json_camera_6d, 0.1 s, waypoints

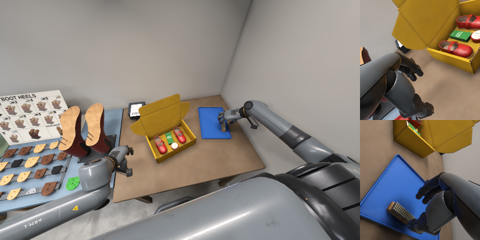R 305 13 798, 6 36 93, -98 -14 12, 45, tips 17 16 124, 26 77 125, 6 77 125, -15 78 121. L -249 197 578, -1 62 78, 9 78 -62, 62, tips 17 -8 123, 27 -86 124, 6 -86 125, -16 -87 121. Base. Head -17 52. Camera 713, 0 -62 -78
{"right": {"position": [0.305, 0.013, 0.798], "rotation": [-0.168, 0.923, -0.347, -0.984, -0.135, 0.115], "gripper": 0.045, "thumb": [0.017, 0.016, 0.124], "index": [0.026, 0.077, 0.125], "middle": [0.006, 0.077, 0.125], "ring": [-0.015, 0.078, 0.121]}, "left": {"position": [-0.249, 0.197, 0.578], "rotation": [0.996, -0.069, 0.063, 0.093, 0.781, -0.618], "gripper": 0.062, "thumb": [0.017, -0.008, 0.123], "index": [0.027, -0.086, 0.124], "middle": [0.006, -0.086, 0.125], "ring": [-0.016, -0.087, 0.121]}, "base": [0.000, 0.000, 0.000], "head": [-0.301, 0.902]}

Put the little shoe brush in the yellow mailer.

{"right": {"position": [0.302, 0.036, 0.829], "rotation": [-0.186, 0.920, -0.345, -0.980, -0.150, 0.128], "gripper": 0.044, "thumb": [0.017, 0.015, 0.124], "index": [0.026, 0.076, 0.125], "middle": [0.006, 0.077, 0.125], "ring": [-0.015, 0.077, 0.121]}, "left": {"position": [-0.249, 0.197, 0.579], "rotation": [0.996, -0.069, 0.063, 0.093, 0.781, -0.618], "gripper": 0.061, "thumb": [0.017, -0.008, 0.123], "index": [0.027, -0.086, 0.124], "middle": [0.006, -0.086, 0.125], "ring": [-0.016, -0.087, 0.121]}, "base": [0.000, 0.000, 0.000], "head": [-0.298, 0.900]}
